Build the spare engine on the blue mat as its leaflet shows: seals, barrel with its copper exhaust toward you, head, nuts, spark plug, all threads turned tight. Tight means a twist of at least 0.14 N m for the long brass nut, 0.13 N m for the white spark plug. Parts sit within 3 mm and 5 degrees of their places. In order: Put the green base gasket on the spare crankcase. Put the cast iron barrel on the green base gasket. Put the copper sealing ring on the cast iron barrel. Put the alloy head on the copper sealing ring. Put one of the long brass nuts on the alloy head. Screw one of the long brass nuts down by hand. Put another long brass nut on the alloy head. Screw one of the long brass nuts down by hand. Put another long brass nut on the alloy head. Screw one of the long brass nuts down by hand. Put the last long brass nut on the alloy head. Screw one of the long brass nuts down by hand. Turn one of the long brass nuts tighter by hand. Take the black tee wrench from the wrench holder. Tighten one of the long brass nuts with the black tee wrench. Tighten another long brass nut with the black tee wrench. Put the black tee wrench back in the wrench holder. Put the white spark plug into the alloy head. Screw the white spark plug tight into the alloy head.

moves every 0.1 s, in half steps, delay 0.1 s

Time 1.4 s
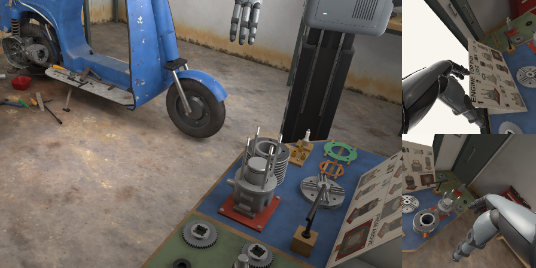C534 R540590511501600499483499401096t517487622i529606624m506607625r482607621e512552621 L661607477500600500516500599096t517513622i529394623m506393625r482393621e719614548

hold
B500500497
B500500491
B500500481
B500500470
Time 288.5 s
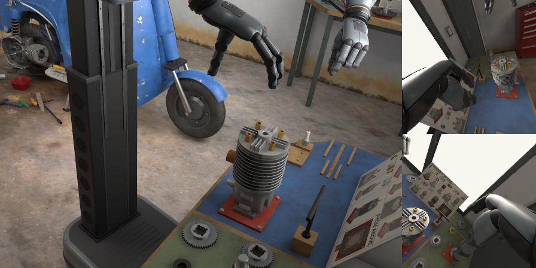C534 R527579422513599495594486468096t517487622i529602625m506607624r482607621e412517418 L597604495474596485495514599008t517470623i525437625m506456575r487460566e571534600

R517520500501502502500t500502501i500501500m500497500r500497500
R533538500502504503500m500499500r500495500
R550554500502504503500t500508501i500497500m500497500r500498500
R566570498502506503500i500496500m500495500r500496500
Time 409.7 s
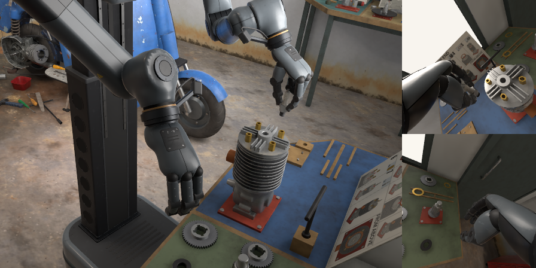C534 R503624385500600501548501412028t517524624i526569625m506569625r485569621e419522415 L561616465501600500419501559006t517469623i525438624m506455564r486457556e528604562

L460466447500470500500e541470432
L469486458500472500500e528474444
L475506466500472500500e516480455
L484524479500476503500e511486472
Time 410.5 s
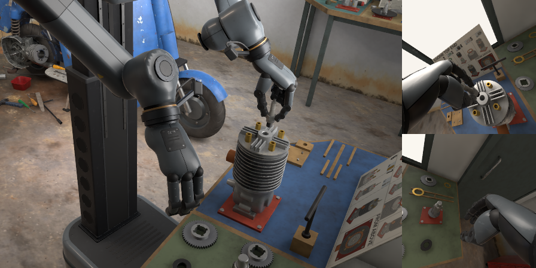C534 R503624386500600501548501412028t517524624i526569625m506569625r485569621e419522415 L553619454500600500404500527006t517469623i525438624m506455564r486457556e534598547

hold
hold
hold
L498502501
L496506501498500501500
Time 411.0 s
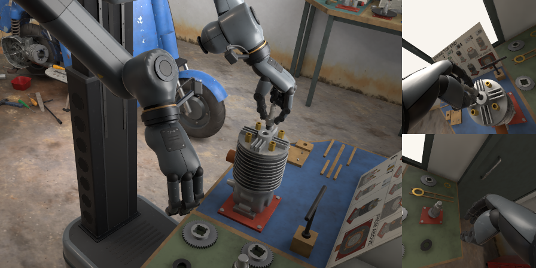C534 R503624385500600501548501412028t517524624i526569625m506569625r485569621e419522415 L553620454500600500404500527006t517469623i525438624m506455564r486457556e534598547

L494508502
L494508502500500503500
L496508501
L500508500
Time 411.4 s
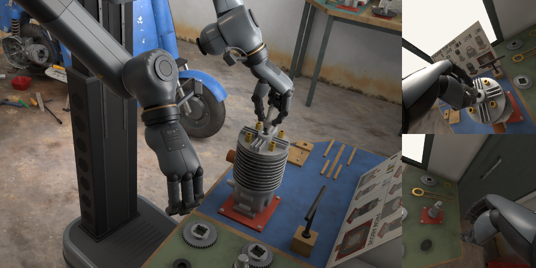C534 R503624385500600501548501412028t517524624i526569625m506569625r485569621e419522415 L552622454499600499404499527006t517469623i525438624m506455564r486457556e533599548

L500510500t502488497i499511497
L500510500
L500508500
L500508500
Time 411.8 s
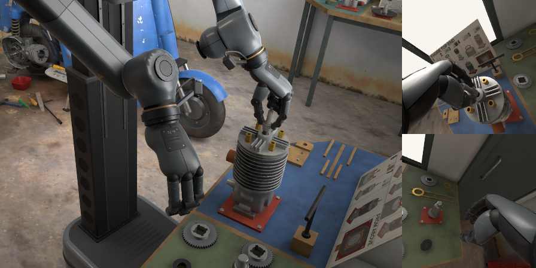C534 R503624385500600501548501412028t517524624i526569625m506569625r485569621e419522415 L552624454499600499404499527006t517468623i525437625m506455564r486457556e533599548

L500508500
L500508500
L501506502
L501504502
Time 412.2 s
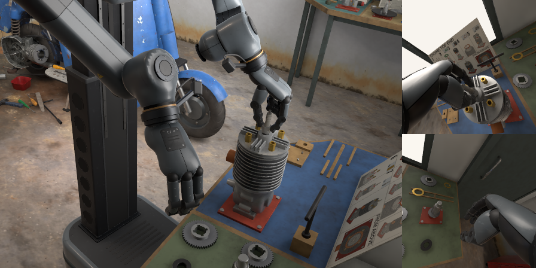C534 R503624386500600501548501412028t517524624i526569625m506569625r485569621e419522415 L552625454499600499404499527006t517469623i525438625m506455564r486457556e533599549

L500500500
hold
hold
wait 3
L503500500500522500500
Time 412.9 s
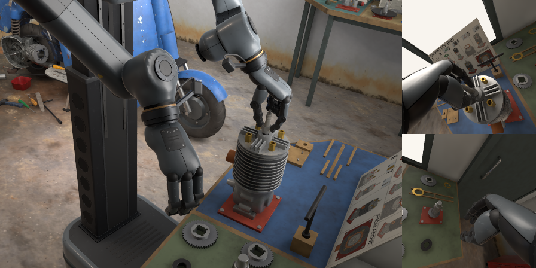C534 R503624386500600501548501412028t517524624i526569625m506569625r485569621e419522415 L552625454499600499404499527006t517469623i525438625m506455564r486457556e533599549

L503502500498562501500
L504502499497588500500
L504502499497598500500
L503502498500600500500
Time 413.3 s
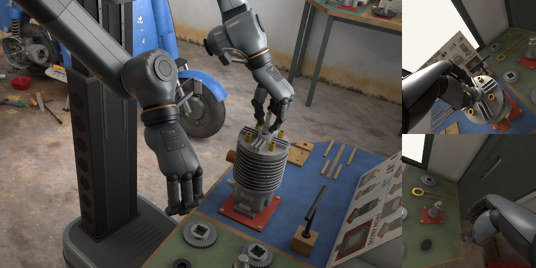C534 R503624386500600501548501412028t517524624i526569625m506569625r485569621e419522415 L552625454499600499428500569006t517469623i525438625m506455564r486457556e543597561

L502502496500600500500
L500502497498602501500
L502504499498600501500
L500504497498598501500
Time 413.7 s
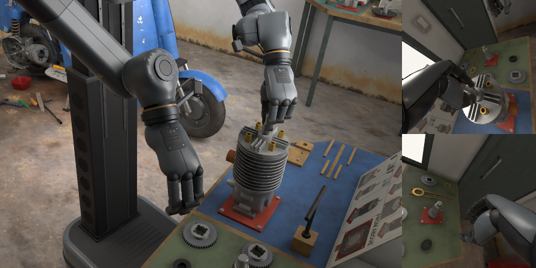C534 R503624386500600501548501412028t517524624i526569625m506569625r485569621e419522415 L552625453500600500496500600006t517469623i525438625m506455564r486457556e557586566

L500502497498600501500
L500502497497600500500
L499502498499598498500
L499502498500600500500
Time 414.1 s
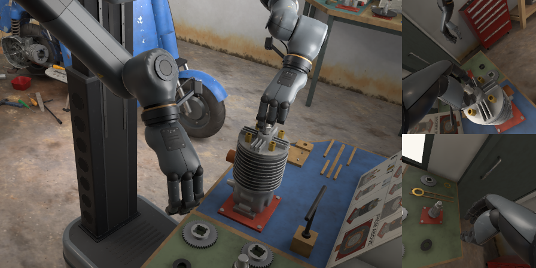C534 R503624386500600501548501412028t517524624i526569625m506569625r485569621e419522415 L552625452501600499565501576006t517469623i525438625m506455564r486457556e565574556

L499502498500600500500
L497502500499602498500
L497502500499600498500
L497498500500578500500
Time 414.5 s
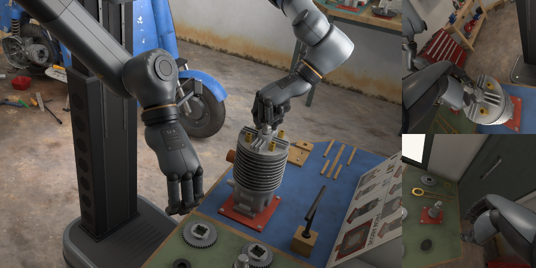C534 R503624386500600501548501412028t517524624i526569625m506569625r485569621e419522415 L552625452500600497599500511006t517469623i525438625m506455564r486457556e562567536

L498496501500538500500
L500494500500510500500
hold
hold
